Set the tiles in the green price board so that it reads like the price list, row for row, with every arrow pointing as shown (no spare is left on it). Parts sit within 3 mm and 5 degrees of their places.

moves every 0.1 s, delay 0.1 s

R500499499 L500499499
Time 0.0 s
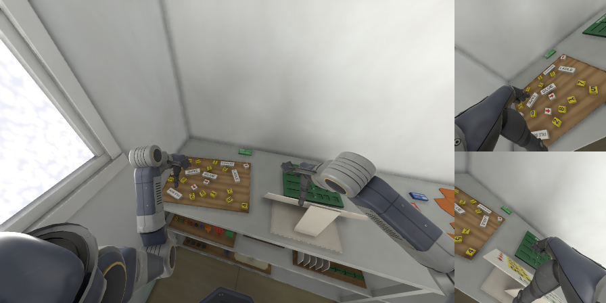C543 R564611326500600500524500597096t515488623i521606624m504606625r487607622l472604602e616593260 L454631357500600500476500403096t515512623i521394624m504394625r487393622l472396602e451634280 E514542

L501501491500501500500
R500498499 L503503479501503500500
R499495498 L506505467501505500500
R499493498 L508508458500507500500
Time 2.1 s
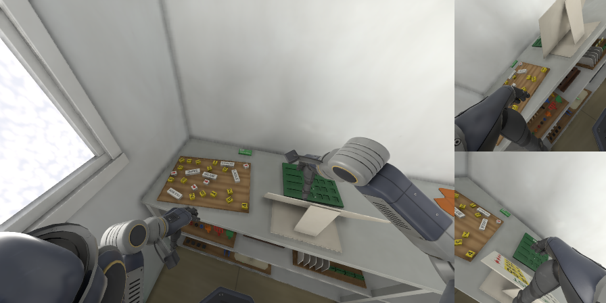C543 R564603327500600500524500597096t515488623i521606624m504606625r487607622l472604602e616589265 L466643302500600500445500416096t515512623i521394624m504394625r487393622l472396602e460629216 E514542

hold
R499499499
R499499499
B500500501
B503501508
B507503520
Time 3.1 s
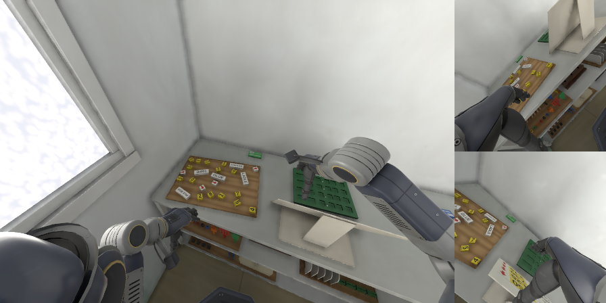C542 R564602327500600500524500597096t515488623i521606624m504606625r487607622l472604602e616589266 L465643302500600500445500416096t515512623i521394624m504394625r487393622l472396602e459629217 E514542

B525513570
B526513574
B526514575
B526513573
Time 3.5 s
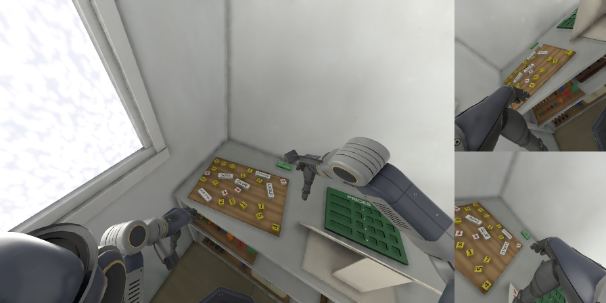C543 R564603327500600500524500597096t515488623i521606624m504606625r487607622l472604602e616589265 L465643302500600500445500416096t515512623i521394624m504394625r487393622l472396602e459628216 E514542

B525513569
B523511564
B520510556
B516508545
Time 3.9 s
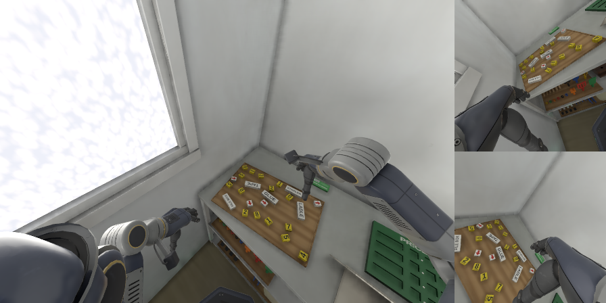C543 R564603326500600500524500597096t515488623i521606624m504606625r487607622l472604602e616589264 L465643302500600500445500416096t515512623i521394624m504394625r487393622l472396602e460628215 E514542

B512506533
B507503520
hold
hold
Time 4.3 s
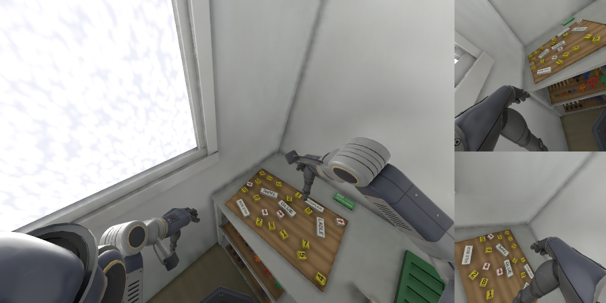C543 R564603326500600500524500597096t515488623i521606624m504606625r487607622l472604602e617588264 L466644301500600500445500416096t515512623i521394624m504394625r487393622l472396602e460628214 E514542

hold
hold
hold
hold
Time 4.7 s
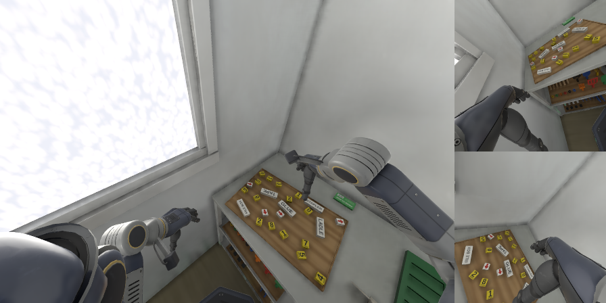C542 R564602327500600500524500597096t515488623i521606624m504606625r487607622l472604602e616589265 L465643302500600500445500416096t515512623i521394624m504394625r487393622l472396602e460628216 E514542

hold
hold
hold
R500502499 L499503499e500504501
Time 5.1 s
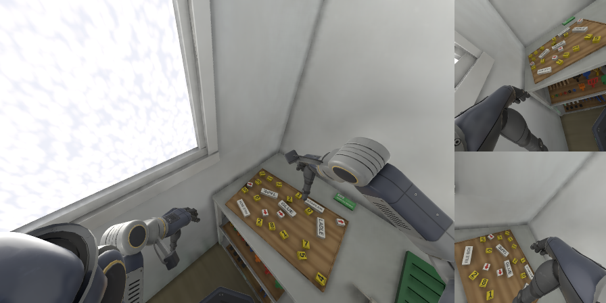C543 R564603326500600500524500597096t515488623i521606624m504606625r487607622l472604602e616589265 L466643302500600500445500416096t515512623i521394624m504394625r487393622l472396602e460628216 E514542

R499509500e500510500 L499510500e500511501
R499517499e500517500 L500517499e500518501
R499520499e500520500 L500519499e499521501
R500516499e500517501 L499516499e499519502
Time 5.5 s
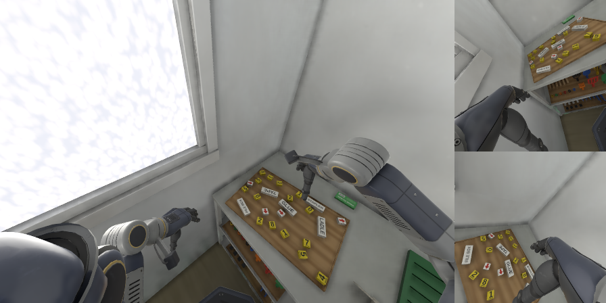C542 R564603327500600500524500597096t515488623i521606624m504606625r487607622l472604602e616589265 L466644302500600500445500416096t515512623i521394624m504394625r487393622l472396602e460628216 E514542

R500508499e500510501 L499509499e500511502
Le500503501
hold
hold
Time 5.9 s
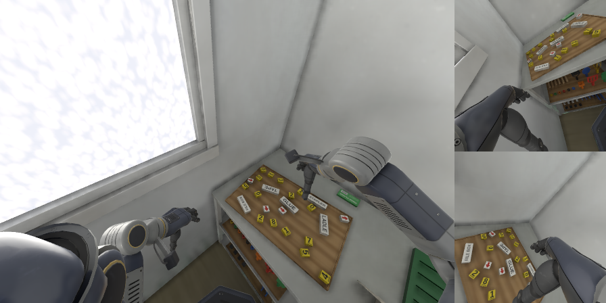C543 R564602326500600500524500597096t515488623i521606624m504606625r487607622l472604602e616588265 L465643302500600500445500416096t515512623i521394624m504394625r487393622l472396602e460629216 E514542

R499500499
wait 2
Ri501500500r500487501l500497502
Ri502500500m501500500r500460494l502476507
Ri502500500m502500500r502439468l506444494
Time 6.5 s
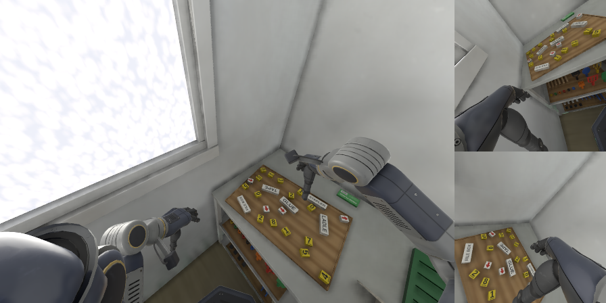C543 R564603327500600500524500597096t515488623i521606624m504606625r487604622l472604603e616589265 L465643302500600500445500416096t515512623i521394624m504394625r487393622l472396602e460628216 E514542

Rm502500500r503449451l507439465
Rr502476453l504462454
Rr501495474l501490464
Rl500500488
